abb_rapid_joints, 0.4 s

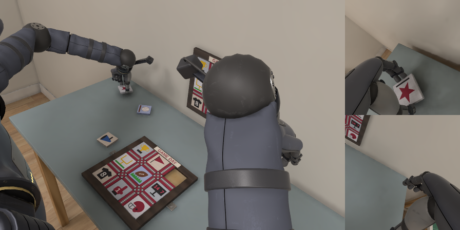R joints 118 72 -74 117 -89 98 -135, 437 -312 377, 0 0 -100, 100 0 0, 96, tips 15 -12 123, 21 106 124, 4 106 125, -13 107 122, -28 104 102. L joints 91 52 -111 76 58 -80 108, 605 481 35, 0 1 -100, -24 -97 0, 53, tips 15 -12 125, 24 -80 125, 6 -80 125, -10 -41 61, -22 -40 55. Torso joints 635. Camera 133 -473 721, 49 61 -62, 81 -58 7
T_ROB_R: MoveAbsJ [118.3,71.5,-73.9,117.3,-88.8,98.2,-134.5], vmax, fine, tool0;
T_ROB_R: g_MoveTo 96.0;
T_ROB_R: Set_thumb [15.0,-12.1,123.1];
T_ROB_R: Set_index [21.1,105.7,124.2];
T_ROB_R: Set_middle [4.0,106.3,125.3];
T_ROB_R: Set_ring [-12.5,106.7,121.6];
T_ROB_R: Set_little [-28.1,104.4,102.2];
T_ROB_L: MoveAbsJ [90.9,52.3,-110.9,75.7,58.3,-79.8,108.3], vmax, fine, tool0;
T_ROB_L: g_MoveTo 53.1;
T_ROB_L: Set_thumb [14.9,-12.3,124.5];
T_ROB_L: Set_index [24.0,-80.5,125.3];
T_ROB_L: Set_middle [6.2,-80.4,125.4];
T_ROB_L: Set_ring [-9.5,-41.0,61.3];
T_ROB_L: Set_little [-21.5,-40.1,55.4];
Set_torso [634.8];

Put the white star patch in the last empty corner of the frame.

T_ROB_R: MoveAbsJ [118.4,71.3,-73.9,117.1,-88.8,98.4,-134.5], vmax, fine, tool0;
T_ROB_R: Set_thumb [14.9,-12.0,123.1];
T_ROB_L: MoveAbsJ [98.0,59.5,-113.7,94.9,53.8,-69.8,91.3], vmax, fine, tool0;
T_ROB_L: g_MoveTo 38.4;
T_ROB_L: Set_thumb [14.9,-16.8,124.4];
T_ROB_L: Set_index [23.9,-78.7,125.2];
T_ROB_L: Set_middle [6.2,-79.0,125.1];
T_ROB_L: Set_ring [-9.6,-40.7,61.9];
T_ROB_L: Set_little [-21.4,-40.2,55.2];
Set_torso [633.5];
